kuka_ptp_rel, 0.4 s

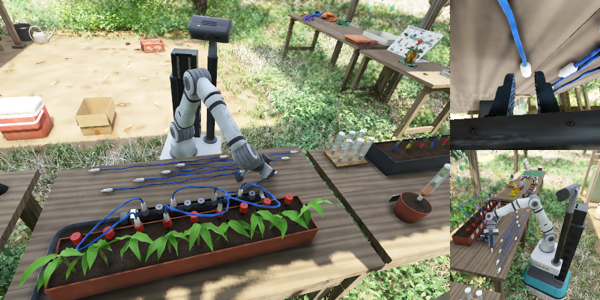R joints -34 22 95 48 72 69, 411 429 37, -41 57 -71, -81 -58 0, 23. Torso joints 186. Base. Camera 1111 208 726, -77 3 -64, -2 100 6

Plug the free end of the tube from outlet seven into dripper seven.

PTP_REL {A1 -2.05, A2 1.06, A3 1.36, A4 1.11, A5 -2.76, A6 -0.84}
